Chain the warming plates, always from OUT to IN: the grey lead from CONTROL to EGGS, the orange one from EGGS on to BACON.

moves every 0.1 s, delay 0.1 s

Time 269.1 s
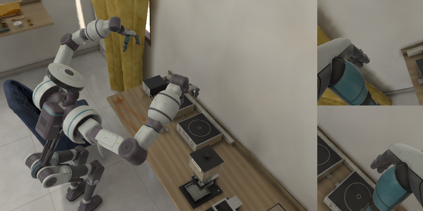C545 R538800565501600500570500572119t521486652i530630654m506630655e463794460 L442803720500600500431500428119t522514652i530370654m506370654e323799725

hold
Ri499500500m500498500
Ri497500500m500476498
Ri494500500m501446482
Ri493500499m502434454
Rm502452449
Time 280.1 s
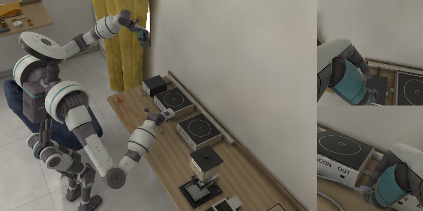C545 R513868592509592538578469555001t521541653i525569655m509555579e433852458 L474785686528584454450472418016t521467653i523417655m508445593e350794708

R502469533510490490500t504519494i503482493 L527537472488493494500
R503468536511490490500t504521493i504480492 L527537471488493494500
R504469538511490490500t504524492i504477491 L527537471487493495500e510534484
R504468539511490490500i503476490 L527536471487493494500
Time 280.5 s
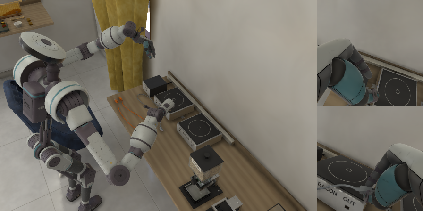C545 R514855607515584552564452560001t521542653i525569655m509556579e439852464 L485799674539573444456462419016t521467653i523417655m508445593e355809702

R504468540511490489500t505524492 L526535472487493494500
R504468541511490489500 L524534473487493494500
R504468542511490489500 L523531474487493494500
R504467541511489490500t507523492i496476489 L522528476487493494500
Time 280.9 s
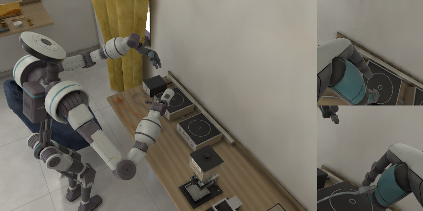C545 R516843622519575564549437560000t519543653i533568656m509556579e446851470 L495811664548561437459452422016t521467653i523417655m508445593e358819696

R504467541511489490500 L521526477487493494500e504531480
R504469535511490490500t510523492i498476489 L518522481488493495500e502526483
R503476528509492492500i504477490 L513516485490494496500
R502485517506495495500 L507509491494496497500
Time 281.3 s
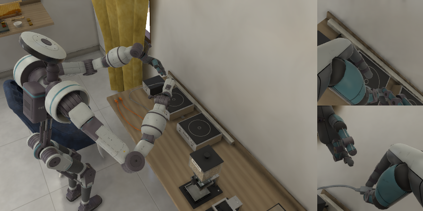C545 R517828639518561577530422555001t521542653i526569655m509556579e461840479 L504821655559544433463441429016t521467653i523417655m508445593e360833687

R501493507
Ri499476489
Rt506518494i496482492
Rt505512497i496489496m500500499
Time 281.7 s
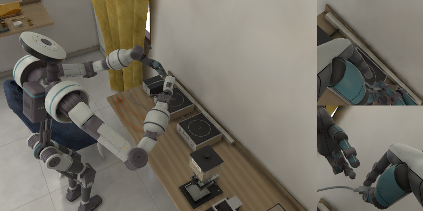C545 R517826641518559579527420554001t522542653i527569655m509556579e463838479 L505821654561542433463440429016t521467653i523417655m508445593e360835686

Ri499489496
Ri501490497
hold
hold
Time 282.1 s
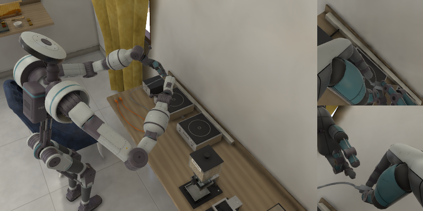C545 R517827641518559579527420554002t523541654i524570656m509556578e463837479 L505821654561542433463440429016t521467653i523417655m508445593e360835686

hold
hold
Rt502511497i502488496m500500501
hold
hold
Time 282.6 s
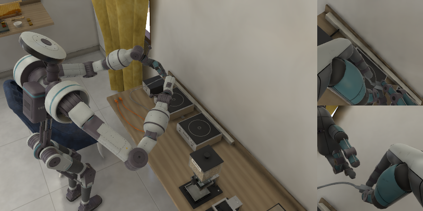C545 R517827641518559579527420554001t524541654i524571656m509556578e463837479 L505821654561542433463440429016t521467653i523417655m508445593e360835686

hold
hold
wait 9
Rt501512497i502488496
hold
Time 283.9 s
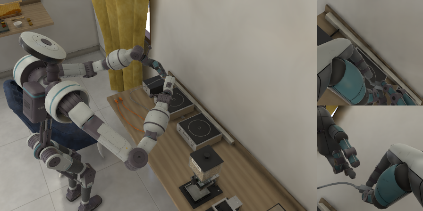C545 R517827641518559579527420554002t523541654i524570656m509556579e463837479 L505821654561542433463440429016t521467653i523417655m508445593e360835686

hold
hold
hold
hold
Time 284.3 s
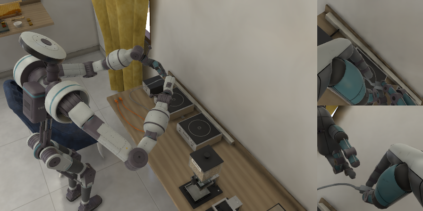C545 R517827641518559579527420554002t522541654i524570655m509556579e463837479 L505821654561542433463440429016t521467653i523417655m508445593e360835686

hold
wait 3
L507507499497503497500
L515514498494507493500
L520518494492510492500
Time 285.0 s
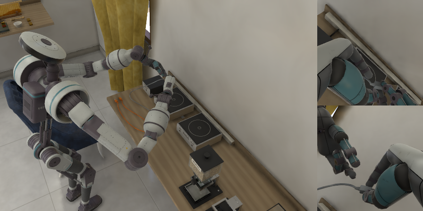C545 R517826641518559579527420554002t522541654i524570655m509556579e463837479 L507823653560539430460439432016t521467653i523417655m508445593e360838684

L520514491493509492500
L517510489496505495500
L511508488498502497500
L505506490
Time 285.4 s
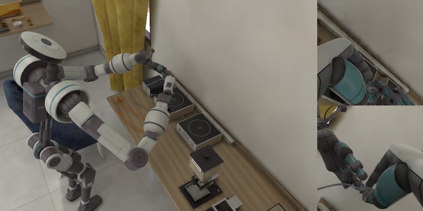C545 R518827641518559578527420554002t522541654i524570655m509556579e463838479 L513827650555529422448438441016t521467653i523417655m508445593e363841680

L501507492t500497500i500501500
L500504496t500494500i500505500
Rt504513496i502487495 Lt500494500
Rt505515495i503484494 L501500499t500495500i500505500
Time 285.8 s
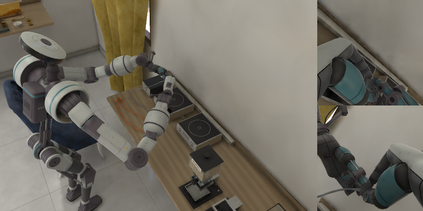C545 R517827640518559579527420554001t520541654i524570655m509556579e463837479 L514830647555528421447439442011t522463653i523420655m509445593e363842677

Rt505518494i503482493 Lt500496500i501505500
Rt505520494i503480493 Lt500496500i501505500
Rt506522493i503478491 Lt500496500i501505500
Rt507524492i505476490 Lt500494498i501506498
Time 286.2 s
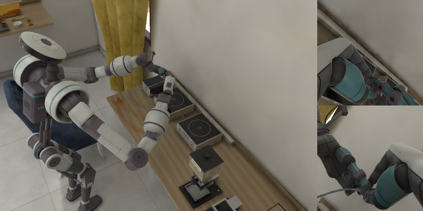C545 R517827640518559579527420554001t520542653i524570655m509556579e463837479 L515830647555528421447439441004t522459654i524424655m509445593e363842677

Lt502481494i503519494m500500497
Lt503469488i505530487m500501496
Ri494476489 Lt506465486i506533486
Rt507522492i491476488 Lm500500496
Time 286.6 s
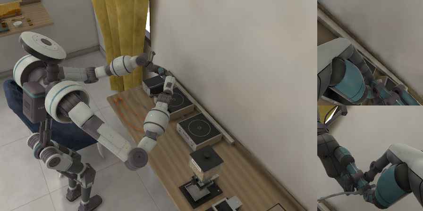C545 R518827640518559578527420554000t521544653i538567655m509556579e463837479 L514830647555528421447439441001t519458653i525428654m509446590e363843677

Rt509522492 Lt506466486m500500496
Rt513523492i501476490 Li506533485m500500496
Lm500500496
hold
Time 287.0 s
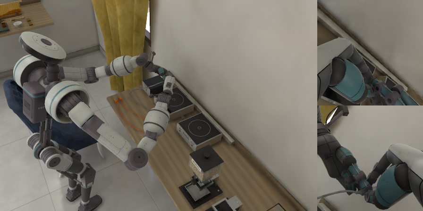C545 R517827641518559579527420554000t517542653i525569655m509556579e463838479 L515830646555528421447439441000t519456653i524426655m509446585e364842677

Rt514525492i504478491 Lt506469487m500500496
hold
Rt513521493i503482492 Lm500499497
Rt505509498i501492497
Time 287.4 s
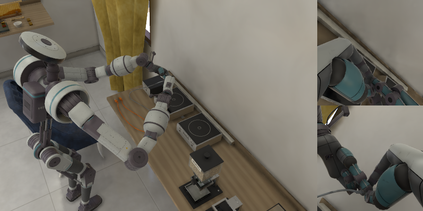C545 R517827641518559579527420554000t517542653i525568655m509556579e463837479 L515830646555528421447439442000t519456653i525426655m509446581e364842677

R502499499t500500499i500501500
Rt500499500
Lt505469487i506534484m500499499
R500497495t501500500i500500499
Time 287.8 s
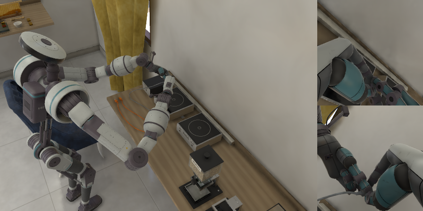C545 R517826641518559579527420554003t516540653i524571655m509556579e463837479 L515830646555528421447439442000t519456653i525426655m509445580e364842677

R498493490t501499500i500502500
R496486481t502495500i499506500m500500502
R495482474t503492500i498511499m500498505
R501484468t503492500i498511499m500498509 L494503501502497501500
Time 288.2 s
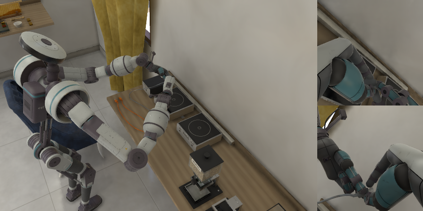C545 R516823635518559579527420554008t518537653i524575655m509556580e462833472 L515830647555528421447439442000t517456652i524426655m509444579e363842677

R509491465t502496500i499507500m500499505 L488509504504494501500
R514497467t502500500m500500503 L479516508506490501500
R514500473m500500503 L470522511509486501500e469518509
R510501483500500499500i500499500 L463526512510484502500e465520508
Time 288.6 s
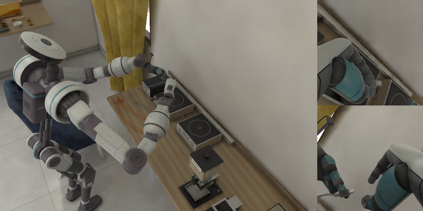C545 R519819623518559579527420554017t521531653i523584655m509554586e464814461 L511833649561532427452441435000t517456652i524426655m509444579e359845679

R504500492m500500503 L460526513511483502500e465521505
R500501499500500500500m500500503 L460526513511483502500e467522501
L460526512511483502500e468521499
Rm500500503 L460526512511483503500e470520497
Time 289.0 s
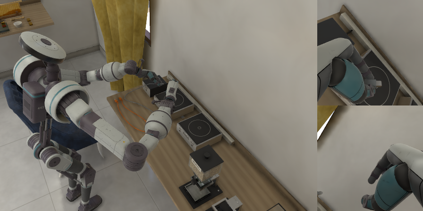C545 R521820619519559579527420553016t521532653i523583655m509554590e465800457 L495844655575543449471452417000t516456652i524426655m509444579e344854681

L460526512511482503500e472519495
L461527513511482502500e475518493
R500500500 L463528512511482502500e477517492
L466528512511483502500e481516490
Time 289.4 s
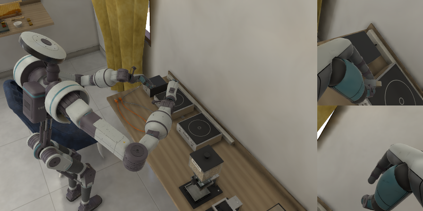C545 R522820619518559579527420553016t521532653i523583655m509554593e465800457 L477855662583551479497466406000t516456652i524426655m509444579e330864678

L469529512511482503500e485515489
L472530511511482503500t509467487e489514487
L475530511511482502500e493514485
L480531510511482502500e498513484
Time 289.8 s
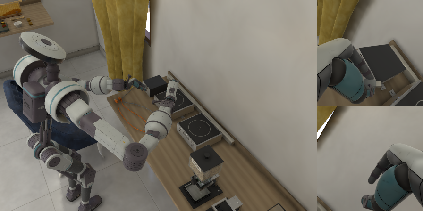C545 R522820619519559579527420553016t521532653i523583655m509554593e465800457 L466865667583555504518479404000t516456652i524426655m509444579e325868675

L485531510511482502500e504516477
L492527508510484502500e506520468
L496525506509486502500e506522463
L499518504507490502500e507517467
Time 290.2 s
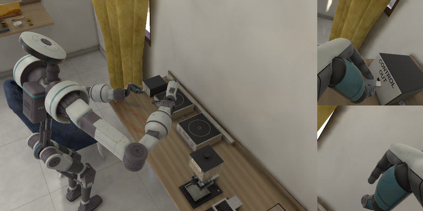C545 R522820619519559579527420553016t521532653i523583655m509554593e465801457 L459878673577554533542495409000t516456652i524426655m509444579e325876663

L500513503504493501500e505512475
L500507502502495500500e504507485
L500504501e503503493
Le501501498
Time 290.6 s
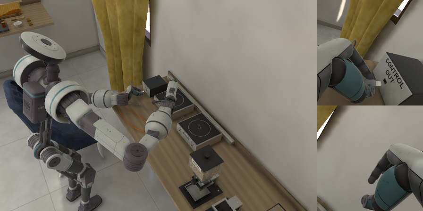C545 R522820619519559579527420553016t521532653i523583655m509554593e465801457 L458882674574553542550500413000t516456652i524427655m509444579e326880657

hold
hold
hold
hold
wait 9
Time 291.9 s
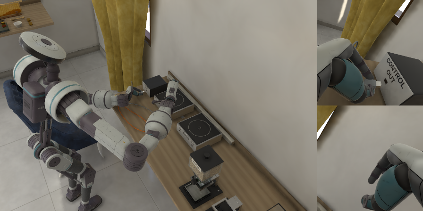C545 R522820619519559579527420553016t521532653i523583655m509554593e465801457 L458883675573553543550500414000t516456652i524427655m509444579e327880656

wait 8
L501500500499500501500
L502499502496497504500
L503498504492493507500
L504497505489491508500
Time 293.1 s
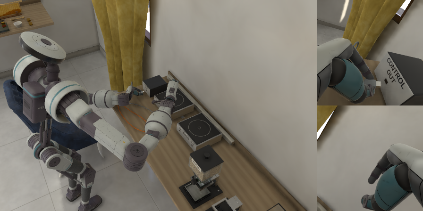C545 R522820619519559579527420553016t521532653i523583655m509554593e465801457 L459883675569559543554498416000t516456652i524427655m509444579e330880654

L505498505488491509500
L505497505488492509500e529493491
L504497505488492509500e529491493
L504497506489491509500e529491491
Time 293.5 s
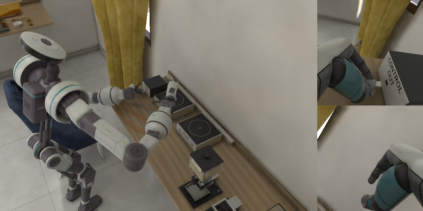C545 R522820619519559579527420553016t521532653i523583655m509554593e465801457 L460882677556573539564491424000t516456652i524427655m509444579e341877650

L504497506490492509500e528494482
L503498503493495506500e519498483
L501500500
hold
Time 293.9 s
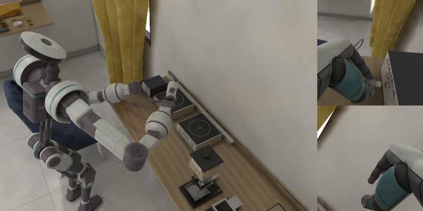C545 R522820619518559579527420553016t521532653i523583655m509554593e465801457 L461882678547581534570489430000t515456652i524427655m509444579e349876645

hold
hold
hold
L503499501499499501500e506500492
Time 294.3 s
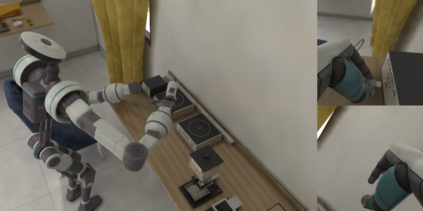C545 R522820619519559579527420553016t521532653i523583655m509554593e465801457 L461882678547581535570489430000t515456652i524427655m509444579e349876645

L506498502498498502500e511500485
L507498502498498502500e513499484
L506499502499498502500e510498489
L505499502e507497496
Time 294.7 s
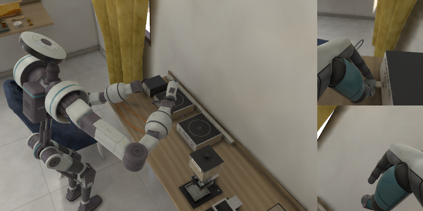C545 R522820619519559579527420553016t521532653i523583655m509554593e465801457 L463882679544583533572489432000t515456652i524427655m509444579e353876640

L504499502e504497502
L503500502e502497505
L503500502e502497506
L504499502e502497505
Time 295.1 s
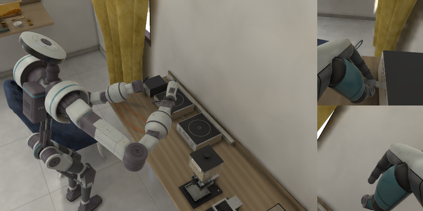C545 R522820619519559579527420553016t521532653i523583655m509554593e465801457 L464882680544583534573489432000t515455652i524426655m509444579e355874641

L504500502e502497505
L504499502
hold
hold
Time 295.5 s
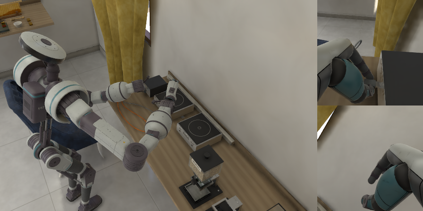C545 R522820619519559579527420553016t521532653i523583655m509554593e465801457 L464882680543584534573489432000t515455652i524426655m509444579e355874642

hold
L504500502499500499500e501498504
L506500504498500498500e502496508
L507500505497501498500e502494510
L507500504497501497500e501494510
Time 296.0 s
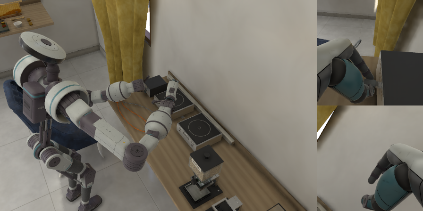C545 R521820619519559579527420553016t521532653i523583655m509554593e465801457 L465882681544584532573487433000t514455652i524426655m509444579e356873645

L508500504497501497500e502494510
L508501504497500498500e502494510
L509501505498500498500e503494510
L509501505498501498500e502494510
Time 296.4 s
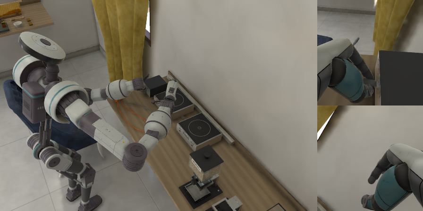C545 R521819619519559579527420553016t521532653i523583655m509554593e465801457 L466882681546584529573483433000t512454651i524426655m509444579e355871647

Le501496507
hold
hold
hold
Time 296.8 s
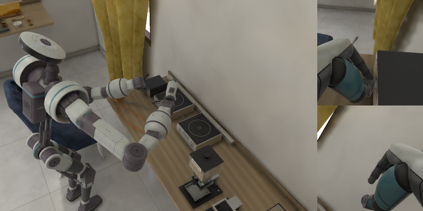C545 R521819619519559579527420553016t521532653i523583655m509554593e465801457 L467882682547584528572481433000t510453651i524426655m509444579e355870650

hold
L503501500503500501500e502501496
L501501499505500502500e501503491
L500501498506500503500e501505488
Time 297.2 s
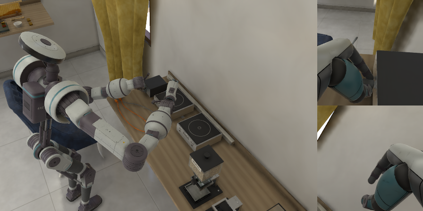C545 R521819619519559579527420553016t521532653i523583655m509554593e465801457 L467882682546584529572484433000t511453651i524426655m509444579e356870649

L499501498505501502500e501505488
L499501498
L499500499501500501500
hold
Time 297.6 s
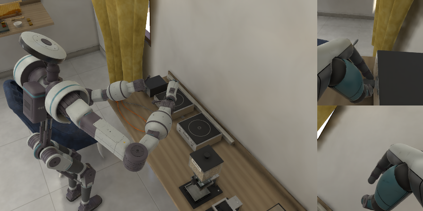C545 R522820619519559579527420553016t521532653i523583655m509554593e465801457 L467882682544583533572489432000t512454652i524426655m509444579e356872646

hold
L501501500i506534485
L502501501t511479492i504525490m500500502
Lt509498499i500506497m500502508e500498504
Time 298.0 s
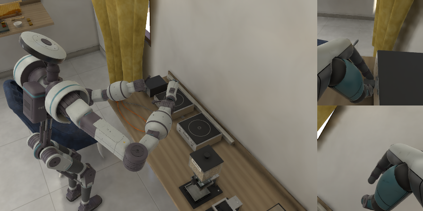C545 R522820619519559579527420553016t521532653i523583655m509554593e465801457 L467882682544583534573489432000t513454652i525426655m509444579e356871645

L501500501t509511501i499492499m500501509
L497495498t509513502i499490500m500501510e499506489
L492489495t508512501i499489500e498513472
L483481488500500499500t508511502i499495501m500501504e496520454
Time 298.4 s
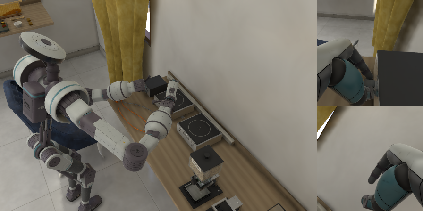C545 R522820619519559579527420553016t521532653i523583655m509554593e465801457 L466881681544584533572489432011t518463652i523419655m509446590e356873642

L474476484t506507501i500499500m500500503e494521444
L472478483t500500501i500501500e493518447
L477482488t497497500m500500501e495512460
L487490494t497496499i500501500e498506477
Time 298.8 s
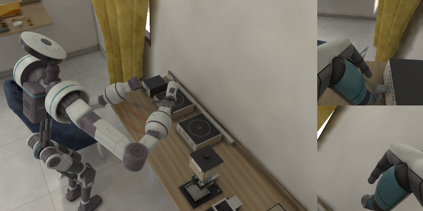C545 R522819619519559579527420553016t521532653i523583655m509554593e465800457 L456872675545583532572488432019t524471654i523416655m509446593e354880622

L495497498
hold
hold
hold
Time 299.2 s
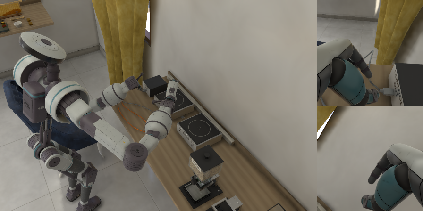C545 R522820619519559579527420553016t521532653i523583655m509554593e465801457 L454871674544583533572489432016t522467653i523417655m509446593e354881620

B498499496
B492496486
B484491470
B475487453
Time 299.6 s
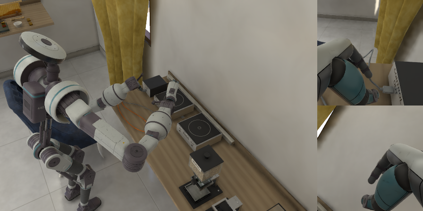C545 R522820616520559578528420553016t521532653i523583655m509554593e464801454 L456871672545583532572489431016t522467653i523417655m509446593e354881618

B468484440
B463482431
B460481426
B459481424
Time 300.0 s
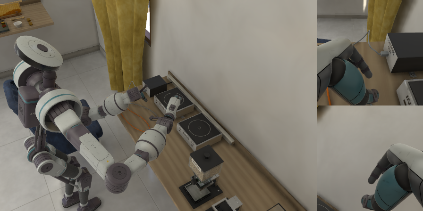C545 R524820564533559574537420547016t521532653i523583655m509554593e433800411 L469871631550583524558489419016t522467653i523417655m509446593e360881594

B461481427
B465483434
B470485444
B477489458
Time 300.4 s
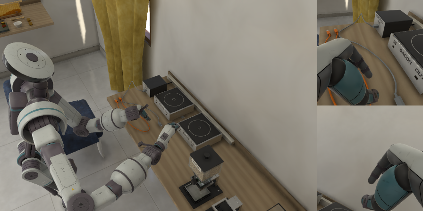C545 R517819514546558567544420540016t521532653i523583655m509554593e406800384 L474870590553583515543489410016t522467653i523417655m509446593e362881577

B486493474
hold
hold
hold
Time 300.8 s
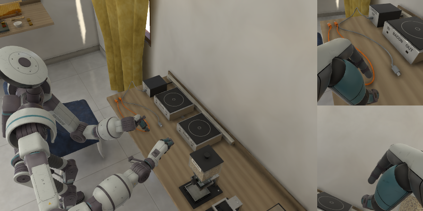C545 R510819490552558563547420536016t521532653i523583655m509554593e388800371 L474870570555583511535489407016t522467653i523417655m509446593e361881567

hold
hold
hold
hold
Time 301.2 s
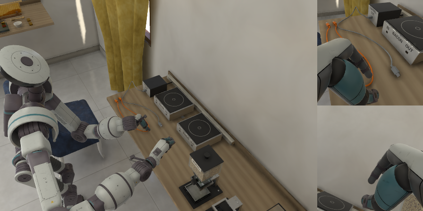C545 R511820492551559563548420536016t521532653i523583655m509554593e389801371 L475871571554583511535489407016t522467653i523417655m509446593e361881567

hold
hold
hold
R500500498501501501500 L503500502500504503500t500501500
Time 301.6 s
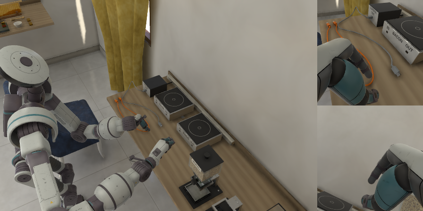C545 R511820492551559562548420536016t521532653i523583655m509554593e389801371 L475871571554583510535489407016t522467653i523417655m509446593e361881567

R500499496503501501500 L506500504501508506500t500498500i500502500
R500500496504502502500 L511500507502512509500t500496499i500505499m500500499
R502499495505502503500 L514500508502514511500t499500500i500501500m500499500
R501502495505502504500 L516500509501515512500t500501500i500501500e517490521
